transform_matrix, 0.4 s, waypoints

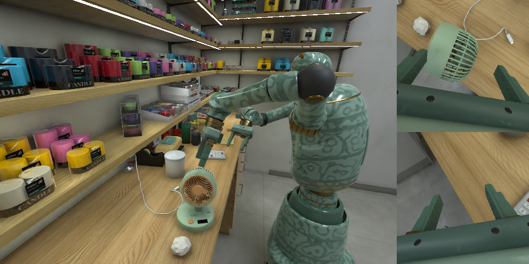R 417 197 121, 9 76 -65, 99 -11 0, 70. L 418 549 200, 15 40 -90, 58 -78 -24, 110. Camera 102 1086 526, 49 -80 -34, -85 -52 1
right matrix: 0.070 0.994 0.089 0.417 0.645 -0.113 0.756 0.197 0.761 0.004 -0.649 0.121; gripper: 0.070
left matrix: 0.803 0.576 0.155 0.418 0.483 -0.780 0.398 0.549 0.350 -0.244 -0.904 0.200; gripper: 0.110

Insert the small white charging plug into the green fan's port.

right matrix: 0.069 0.993 0.091 0.418 0.646 -0.114 0.755 0.197 0.760 0.007 -0.650 0.121
left matrix: 0.891 0.418 0.177 0.387 0.333 -0.867 0.372 0.558 0.309 -0.272 -0.911 0.183
